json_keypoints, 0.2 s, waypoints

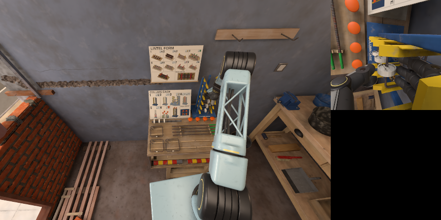R 840 -364 220, 29 -3 -96, 95 -10 29, 48, tips 0 -37 176, 30 34 178, 0 35 178, -30 34 178. Base. Camera 19 190 1078, 67 -11 -74, -16 -99 0
{"arm": {"points": [805.4, -360.7, 334.5, 807.9, -360.9, 209.7, 872.9, -367.9, 229.8], "thumb": [0.0, -37.0, 176.1], "index": [30.3, 33.9, 177.8], "middle": [0.0, 34.7, 178.2], "ring": [-30.3, 34.1, 178.1]}, "base": [0.0, 0.0, 0.000]}

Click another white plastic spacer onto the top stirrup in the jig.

{"arm": {"points": [799.8, -359.8, 350.7, 808.3, -360.8, 227.3, 865.2, -366.9, 245.9], "thumb": [0.0, -31.0, 176.1], "index": [30.3, 28.9, 177.8], "middle": [0.0, 29.7, 178.2], "ring": [-30.3, 29.1, 178.1]}}
